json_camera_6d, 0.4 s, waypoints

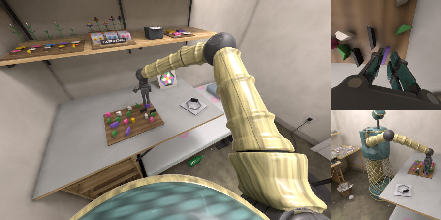R -156 -73 904, 0 71 70, -23 -68 69, 19. Base. Head -10 44. Camera 653, 0 -72 -70
{"arm": {"position": [-0.156, -0.073, 0.904], "rotation": [-0.973, 0.160, -0.165, -0.229, -0.681, 0.695], "gripper": 0.019}, "base": [0.000, 0.000, 0.000], "head": [-0.180, 0.770]}

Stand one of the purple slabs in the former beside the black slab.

{"arm": {"position": [-0.154, -0.053, 0.922], "rotation": [-0.973, 0.160, -0.165, -0.229, -0.682, 0.695], "gripper": 0.019}, "base": [0.000, 0.000, 0.000], "head": [-0.180, 0.770]}
